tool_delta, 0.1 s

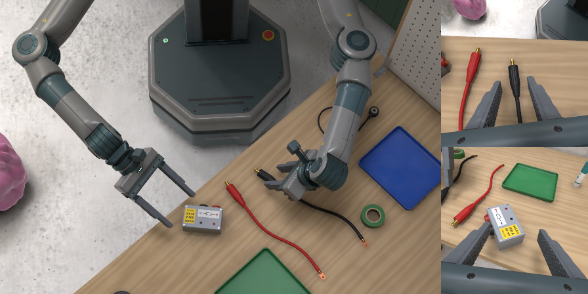R -119 1656 558, 67 59 -45, -57 1 -82, 88. L 134 1686 654, -41 87 29, 59 0 81, 48. Camera 1739, -1 92 40, 100 1 0

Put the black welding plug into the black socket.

R490509497526502480500 L500500500500500500500
